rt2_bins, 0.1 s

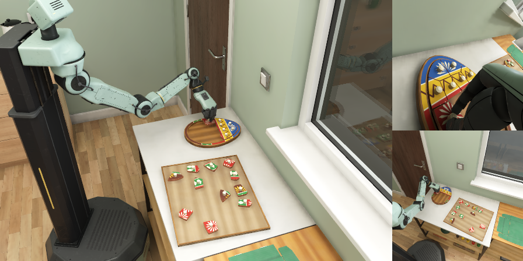R 624 389 800, 0 0 -100, 70 -71 0, 1, tips 20 41 149, 21 70 150, 8 54 76, -13 52 68. Base. Camera 762 -1345 2025, -10 79 -60, 99 11 -2

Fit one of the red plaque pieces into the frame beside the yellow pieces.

0 128 128 126 128 128 128 255 128 128 128 128 128 128 128 128 128 128 128 128 128 128 128
